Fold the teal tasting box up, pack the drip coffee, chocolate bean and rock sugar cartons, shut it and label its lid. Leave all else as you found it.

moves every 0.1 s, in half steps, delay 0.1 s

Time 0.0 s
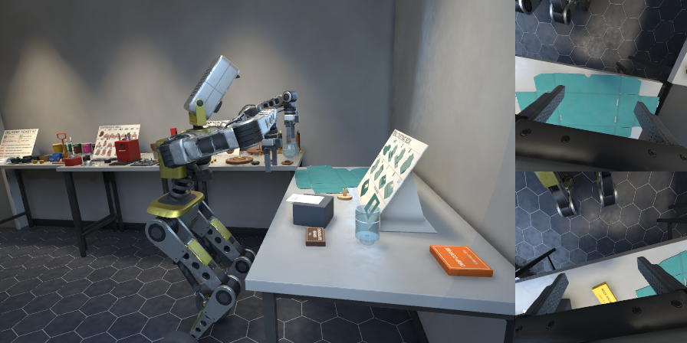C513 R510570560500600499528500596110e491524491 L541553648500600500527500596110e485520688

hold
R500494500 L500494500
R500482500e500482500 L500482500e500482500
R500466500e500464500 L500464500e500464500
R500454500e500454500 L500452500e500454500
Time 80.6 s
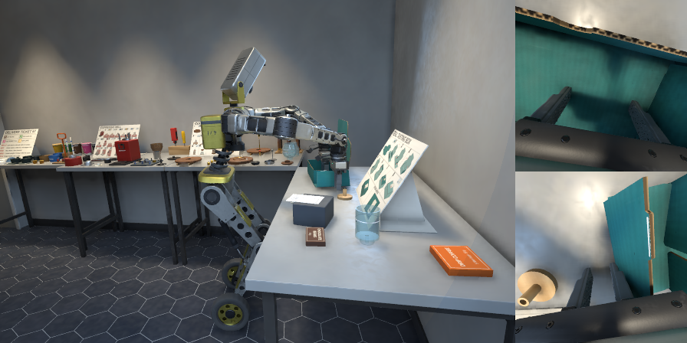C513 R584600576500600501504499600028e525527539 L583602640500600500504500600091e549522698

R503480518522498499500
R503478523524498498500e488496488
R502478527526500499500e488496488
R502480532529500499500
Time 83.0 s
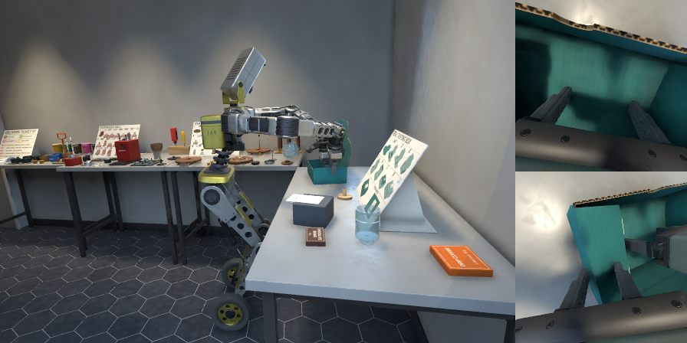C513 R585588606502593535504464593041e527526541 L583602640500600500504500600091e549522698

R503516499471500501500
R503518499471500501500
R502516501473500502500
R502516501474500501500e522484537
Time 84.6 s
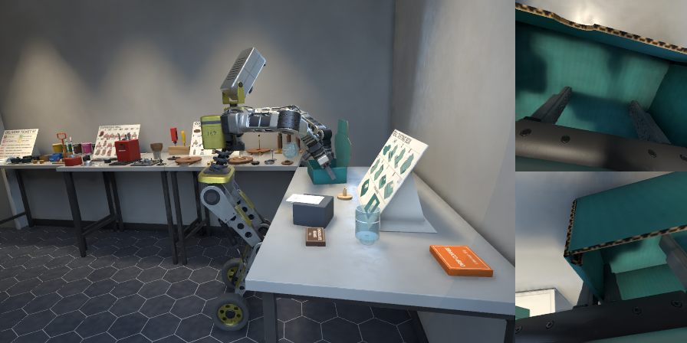C513 R585596602551586498504500600009e529522543 L583602640500600500504500600091e549522698

hold
hold
R494520499500500504507
R494522499
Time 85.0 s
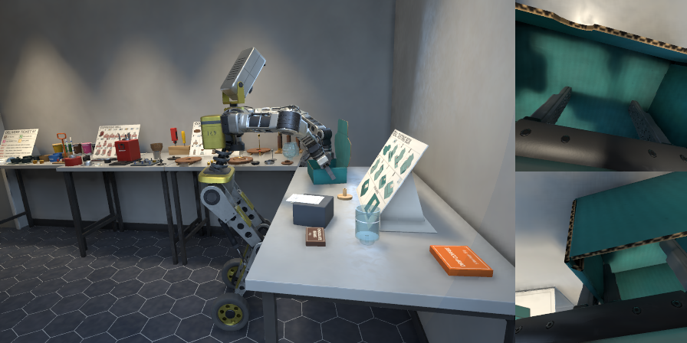C513 R585596602551586498504500600008e529522543 L583602640500600500504500600091e549522698

R492530498
R492540498500500504500
R494546499500500504507e504514505
R494548499
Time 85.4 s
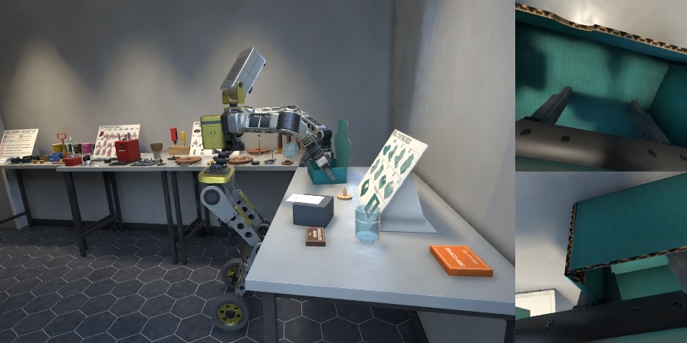C513 R585598602552585498504500600009e529523543 L583602640500600500504500600091e549522698

R497550498
R497556498
hold
R499548497500500500510 L499520502501500503497
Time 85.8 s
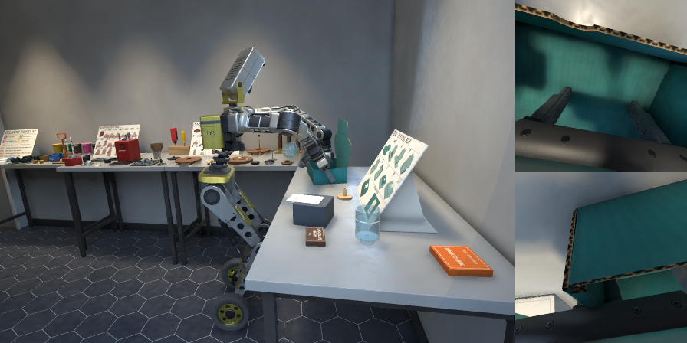C513 R585600602550587498504500600009e529524544 L583602640501600500504500600091e549522698

R499538497501500498503 L498500503500500500500
R500522496499500495506 L496474507499500497497
R501508494 L496434511499500495497
R503498495 L491404518499500490497e493430538
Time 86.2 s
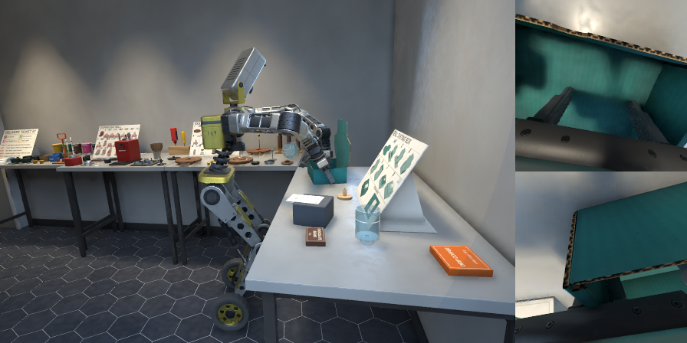C513 R584600603548588499504499600026e529524544 L582598642502600500504500600085e549520700

R502498497 L484404535499500486497e485418552
R501498498 L478416548500500484497
R491486499 L478438548499500486497
R481470500e492480493 L483458536500500488497
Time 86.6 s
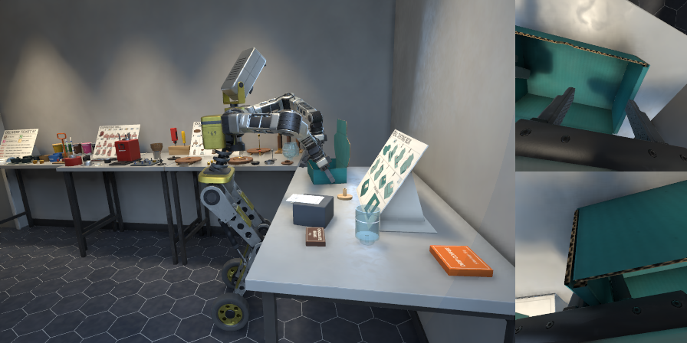C513 R584599602549587498504500600025e529523543 L578579649513599499504500600079e545504712

R474448501500500500500 L490480520501500494497
R467438501500500504506 L499496506501500498497
R469442498500500512500 L500502500500500500497
R475452495499500521510 L500502500499500502497
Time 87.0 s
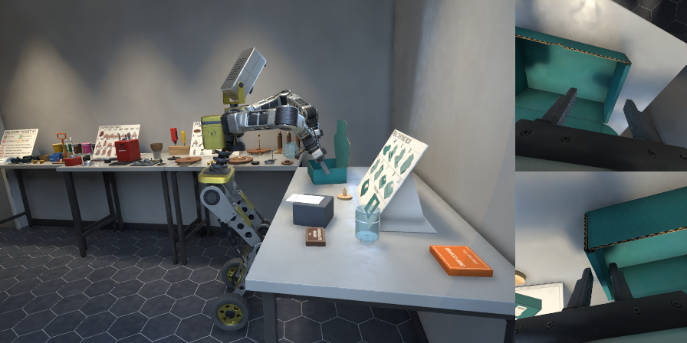C513 R578587602548588498504500600032e526518540 L577574653518598499504500600073e543499718

R480458495501500526500 L500502500500500500497
R484462495501500529503
R487470495502500524500
R489478498501500517500e500480504
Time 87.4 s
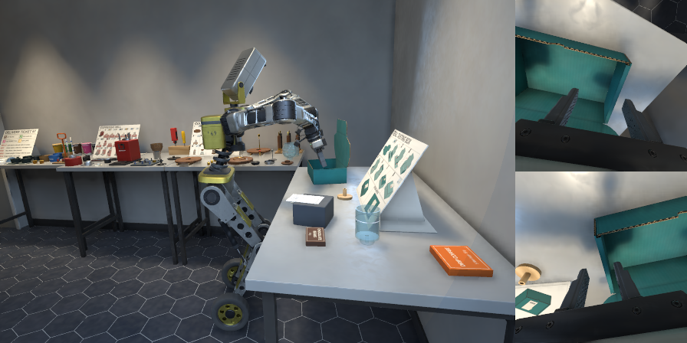C513 R573578601531595498504500600040e524512539 L577575653518598499504500600070e543500718

R494490499501500510500e501486505
Re502498504
hold
hold
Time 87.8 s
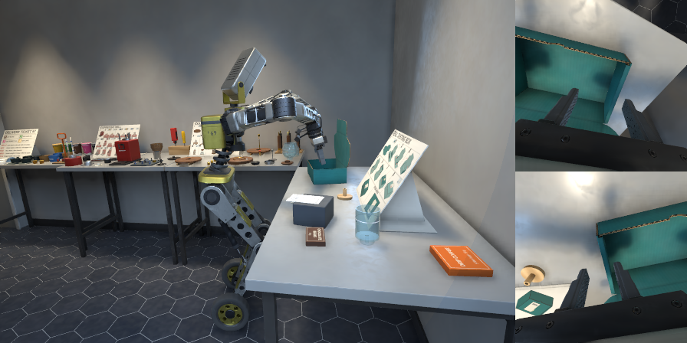C513 R572576601524597499504500600040e524509539 L577575653518598499504500600070e543499718

hold
hold
hold
R497500501 L499500502
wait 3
R496502484500506500503 L501500514
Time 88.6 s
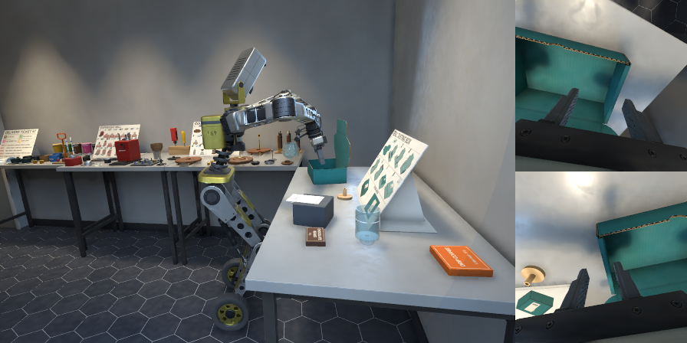C513 R572576601525597499504500600040e524509539 L577575653518598499504500600070e543499718

R492502463500514500508 L502500532
R484500437502522501500 L503500549
R477500414502530501506 L503500560
R475500398501536503500 L503500553
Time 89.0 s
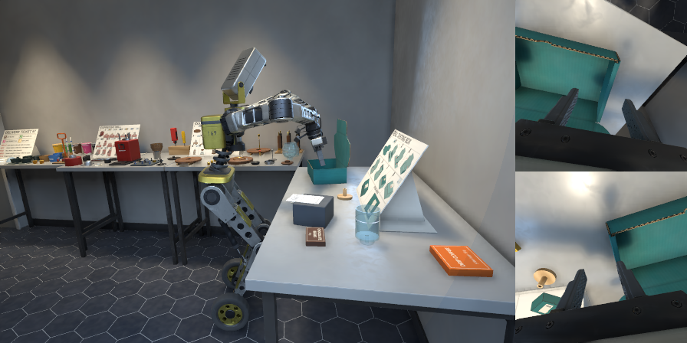C513 R570576593524597497514499599048e519510534 L577575660518598499504500600070e541500724

R475500394501538503506e430506453 L501500538
R473500393502538501500 L500500519
R471500392502538501507
R471502392499538502500
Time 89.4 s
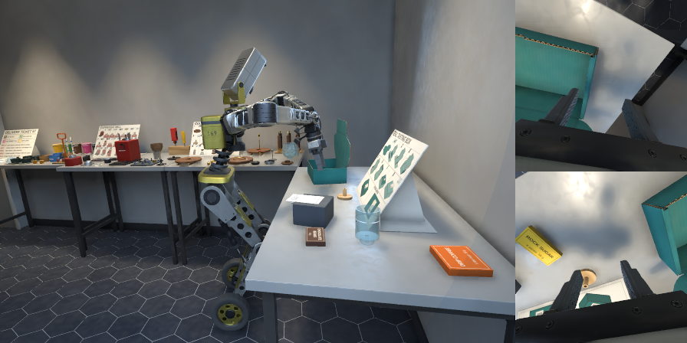C513 R565576570522597492541498591060e503513523 L577574668518598499504500600070e538500731

R474502391499538502506
R473500393501538503500
R473500393501538503507
R473500393500538500500
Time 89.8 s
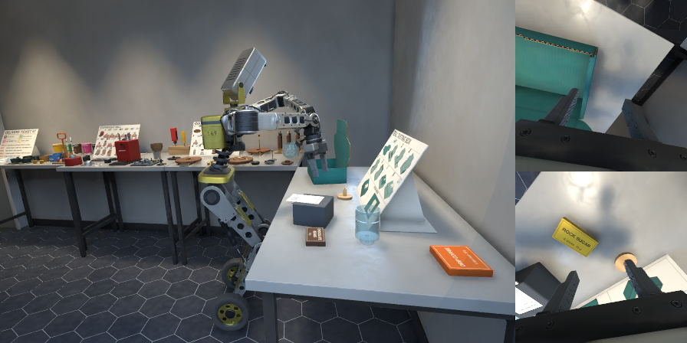C513 R559576546517598487565498576073e487518516 L577574668518598499504500600070e538500731

R473500393500538500504
R470500394501538503500
R472500395501538503500
R473502393501538503500
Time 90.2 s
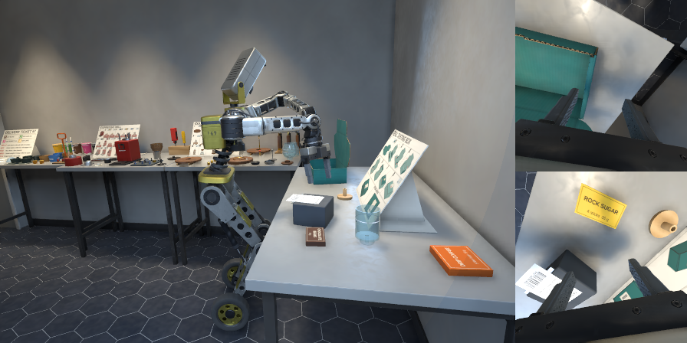C513 R553576522512598484584498554084e476522514 L577574668518598499504500600070e538500731

R473502393500538500500
R472500395500538500500
R472500395499538502500
R474500396499538502500
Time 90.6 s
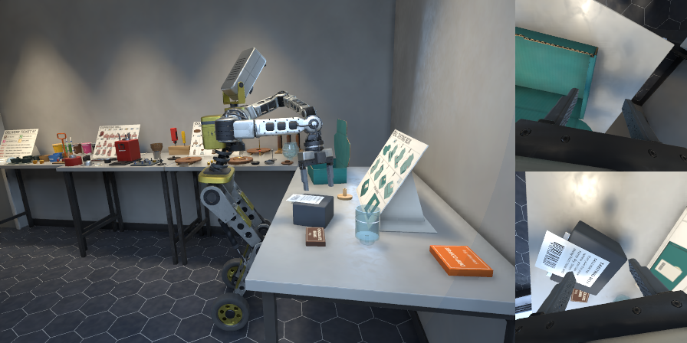C513 R547576498506598483596499527084e472523514 L577574668518598499504500600070e538500731

R474498396500538500500
R475500398502536501500
R478500408502532501500e537486504
R486498431499524502500e535484504 Le501498498
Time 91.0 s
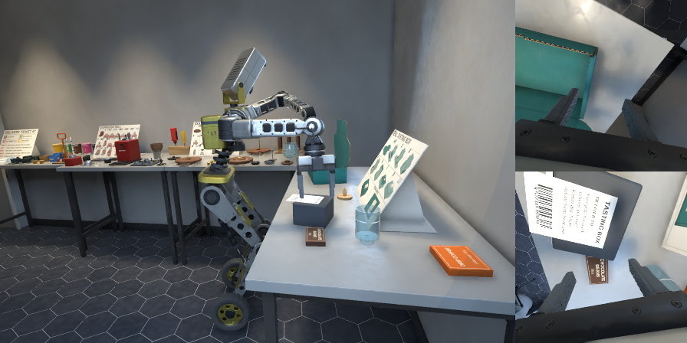C513 R541577475500599483600500498084e476522514 L577574668518598499504500600070e538500731

R490500454497516501500e526490504
R497498477498508499500
hold
hold
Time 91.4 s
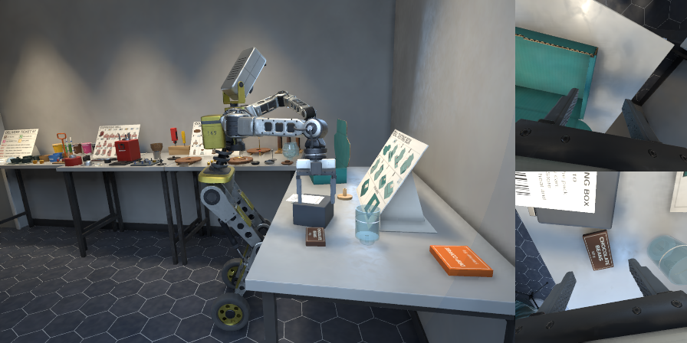C513 R539576464497599484599500485084e482520515 L577575668518598499504500600070e538500731

hold
R498522496
R494544494500502500503
R495568490
